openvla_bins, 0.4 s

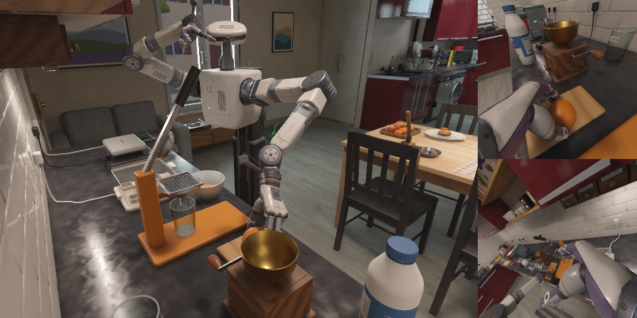R -143 -449 1044, 69 58 -44, -70 37 -61, 96, tips 15 -12 123, 21 106 124, 4 106 125, -13 107 122, -28 104 102. L 49 207 752, -41 90 12, -44 -31 84, 60, tips 15 -10 125, 23 -84 126, 6 -85 126, -10 -40 63, -21 -39 57. Base. Camera 516, -3 -92 -39

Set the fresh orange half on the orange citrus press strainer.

128 128 128 128 128 128 255 128 128 128 128 128 128 128 128 128 128 128 128 128 128 128 126 100 118 128 128 128 118 128 128 128 128 129 128 128 129 128 128 128 125 129 128 126 128 128 128
